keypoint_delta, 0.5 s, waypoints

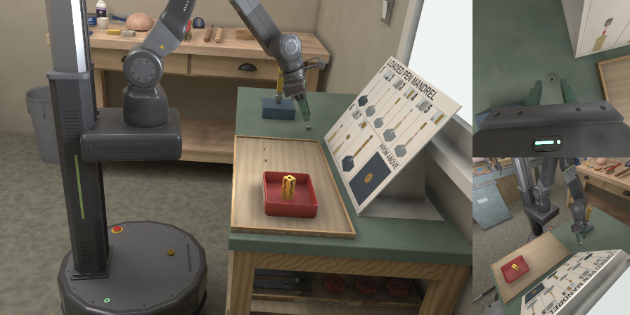R 252 456 1258, 39 92 -6, -17 1 -99, 37. Camera 1346, 3 44 90, 100 -6 0

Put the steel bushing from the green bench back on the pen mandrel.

R513533498500500497499499497
